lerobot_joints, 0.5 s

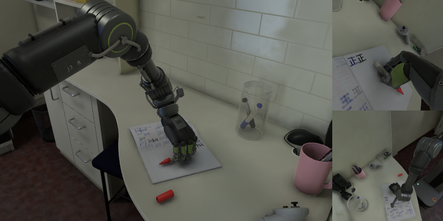R joints 114 3 14 77 122 62 -42, 515 -199 20, -2 4 -100, -9 -100 -4, 19, tips 16 30 113, 25 67 113, 6 63 113, -11 62 111, -28 63 99. Torso joints 729. Camera -4 -639 562, 61 61 -50, 71 -71 0
{"j1.pos": 114.0, "j2.pos": 3.2, "j3.pos": 14.4, "j4.pos": 77.5, "j5.pos": 122.2, "j6.pos": 62.4, "j7.pos": -41.7, "grip.pos": 22, "thumb_x.pos": 15.9, "thumb_y.pos": 30.3, "thumb_z.pos": 113.0, "index_x.pos": 25.1, "index_y.pos": 67.0, "index_z.pos": 113.1, "middle_x.pos": 5.9, "middle_y.pos": 63.1, "middle_z.pos": 113.5, "ring_x.pos": -11.1, "ring_y.pos": 62.0, "ring_z.pos": 110.7, "little_x.pos": -28.2, "little_y.pos": 62.9, "little_z.pos": 99.2, "t1.pos": 728.9}

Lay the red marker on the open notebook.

{"j1.pos": 116.0, "j2.pos": 2.9, "j3.pos": 13.7, "j4.pos": 79.0, "j5.pos": 123.4, "j6.pos": 62.3, "j7.pos": -42.2, "grip.pos": 48, "thumb_x.pos": 15.8, "thumb_y.pos": 22.3, "thumb_z.pos": 113.7, "index_x.pos": 25.1, "index_y.pos": 78.8, "index_z.pos": 113.8, "middle_x.pos": 7.0, "middle_y.pos": 86.6, "middle_z.pos": 113.4, "ring_x.pos": -11.0, "ring_y.pos": 78.3, "ring_z.pos": 110.9, "little_x.pos": -28.2, "little_y.pos": 79.1, "little_z.pos": 98.1, "t1.pos": 727.4}
